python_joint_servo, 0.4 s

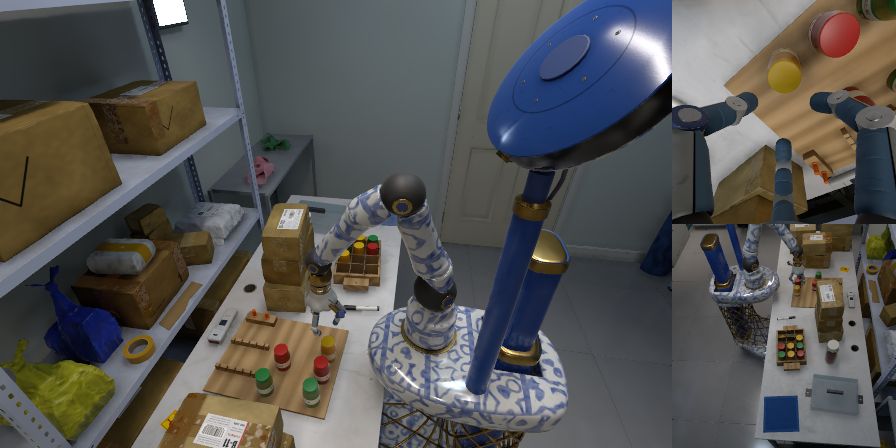R joints -40 15 -39 135 16 34 -32, 375 18 160, 1 -1 -100, 94 34 0, 56, tips 0 -36 146, 31 18 146, -32 18 147. Torso joints 539. Base. Camera 145 749 1041, 20 -81 -56, -98 -21 -3
arm.servo_j([-0.696, 0.261, -0.686, 2.349, 0.275, 0.601, -0.551])
arm.gripper.move(0.056)
arm.move_thumb(0.000, -0.036, 0.146)
arm.move_index(0.031, 0.018, 0.146)
arm.move_middle(-0.032, 0.018, 0.147)
torso.move(0.539)
base.move(0.000, 0.000, 0.000)

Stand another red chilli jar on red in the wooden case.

arm.servo_j([-0.865, 0.332, -0.616, 2.347, 0.364, 0.546, -0.389])
